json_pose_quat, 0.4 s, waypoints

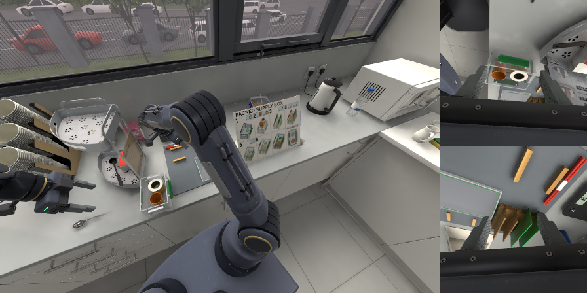R 556 -173 155, 9 -35 -93, 97 25 0, 71. L 465 203 195, -5 -42 -91, 99 -12 0, 80. Base. Head -35 49. Camera 37 -44 696, 54 -38 -75, -58 -81 0
{"right": {"position": [0.556, -0.173, 0.155], "rotation": [0.145, 0.601, 0.777, -0.115], "gripper": 0.071}, "left": {"position": [0.465, 0.203, 0.195], "rotation": [0.143, 0.731, 0.648, -0.162], "gripper": 0.080}, "base": [0.000, 0.000, 0.000], "head": [-0.619, 0.850]}

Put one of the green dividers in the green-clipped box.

{"right": {"position": [0.602, -0.281, 0.163], "rotation": [0.114, 0.769, 0.612, -0.147]}, "left": {"position": [0.464, 0.203, 0.195]}}
